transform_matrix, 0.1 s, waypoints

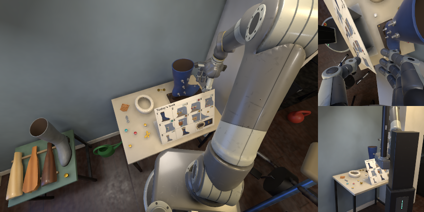R 581 -54 343, -1 10 -99, 100 2 -1, 52, tips 0 -41 176, 30 35 178, 0 35 178, -30 35 178. Base. Head 5 59. Camera 8 163 1004, 51 5 -86, 9 -100 0
matrix: -0.015 1.000 -0.015 0.581 0.995 0.017 0.099 -0.054 0.100 -0.013 -0.995 0.343; gripper: 0.052; thumb: 0.000 -0.041 0.176; index: 0.030 0.035 0.178; middle: 0.000 0.035 0.178; ring: -0.030 0.035 0.178
base: 0.000 0.000 0.000
head: 0.087 1.028

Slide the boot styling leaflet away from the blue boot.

matrix: -0.145 0.989 -0.016 0.549 0.986 0.145 0.077 -0.018 0.079 -0.005 -0.997 0.343; gripper: 0.045; thumb: 0.000 -0.034 0.175; index: 0.030 0.032 0.178; middle: 0.000 0.032 0.177; ring: -0.030 0.032 0.178
head: 0.084 1.026
